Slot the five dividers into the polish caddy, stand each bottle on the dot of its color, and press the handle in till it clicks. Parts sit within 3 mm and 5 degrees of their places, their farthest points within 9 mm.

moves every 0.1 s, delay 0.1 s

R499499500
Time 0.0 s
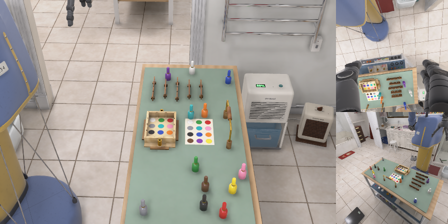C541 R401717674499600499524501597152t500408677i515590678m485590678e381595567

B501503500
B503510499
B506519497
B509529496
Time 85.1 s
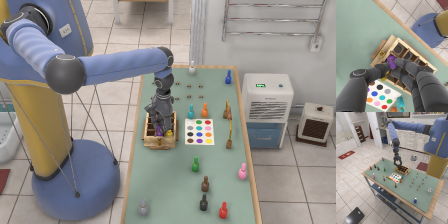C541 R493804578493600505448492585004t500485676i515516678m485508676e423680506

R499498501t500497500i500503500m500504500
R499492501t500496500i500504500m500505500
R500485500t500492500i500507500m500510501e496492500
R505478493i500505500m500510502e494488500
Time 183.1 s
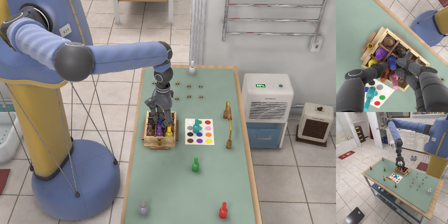C541 R493804587495600505448493585023t500476676i515523678m485521677e430673512

hold
R500498502
R500492502
R501484501
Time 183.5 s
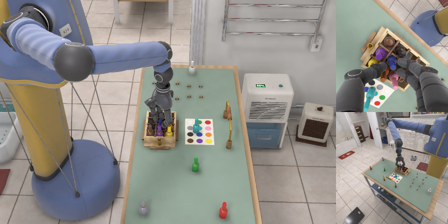C541 R493804588495600505448493585026t500475676i515523678m485523678e430673512

R509474502
R521470503499500499500e506484511
R537475506498500498500e517485519
R548484507498500498500e526491524
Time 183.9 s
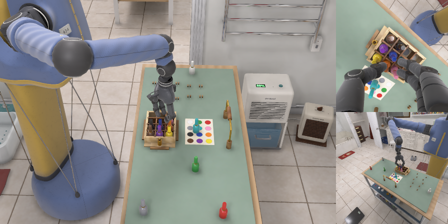C541 R500793588496600504447494585026t500475676i515524678m485523678e432666517

R554493507498500498500e532498527
R554499506498500498500e532501527
R551506507498500497500
R545510506498500497500
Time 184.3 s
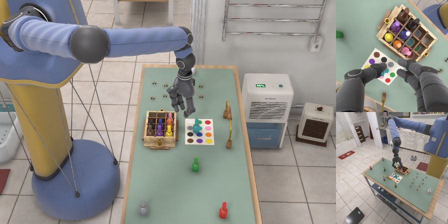C541 R519791590497600502447497585026t500475676i515524678m485523678e442665526

R531513504
R516512502
R504508501
hold
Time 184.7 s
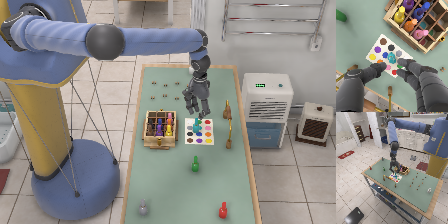C541 R534796592499600501447499585026t500475676i515524678m485523678e451669533

R499499502499500499500
hold
R500500502t500504500i500496500m500497500
R499503501t500505500i500495500m500496500
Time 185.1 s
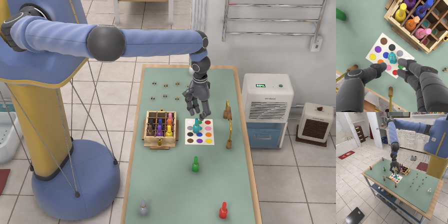C541 R534797592500600500447500585026t500475676i515524678m485523678e452669533

R499506501i500495500
R500512501t500505500i500495500m500496500
R500516501t500505500i500495500m500496500
R499515501t500505500i500495500m500496500
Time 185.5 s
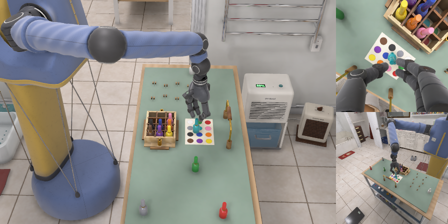C541 R534800592500600500447500585016t500481676i515518678m485519678e452671533

R499510501t500504500i500496500m500496500
R499504501t500499500i500499500m500496501
Rt500501499i500498499m500501500
Rt500505498i500495498m500499499
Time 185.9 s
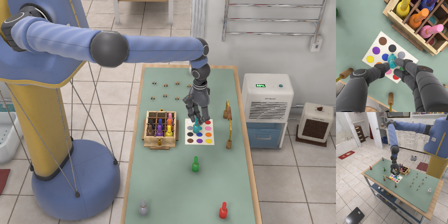C541 R534805592500600500447500585009t500484677i515515679m485514678e453675533

Rt500509497i500493498m500497498
R500498501t500509497i500493497m500495498e501500501
R499491502i500492497e499495501
R495483502i500491497e496492499
